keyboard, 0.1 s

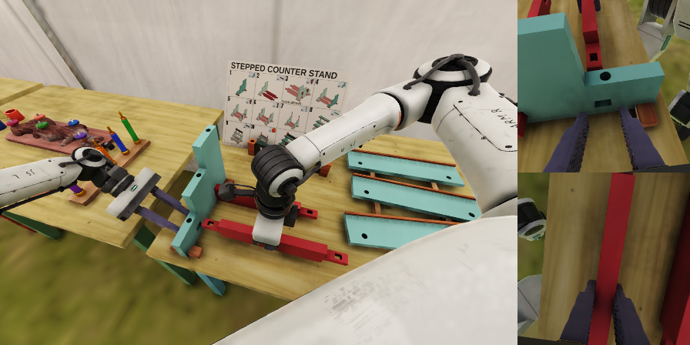R 30 463 187, 1 100 0, 26 -1 97, 22. L -214 486 250, 68 71 -18, -26 0 -97, 42. Base. Head -23 48. Camera 520, 0 74 67, 100 0 0

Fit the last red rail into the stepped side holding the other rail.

R> f8 s1 x22
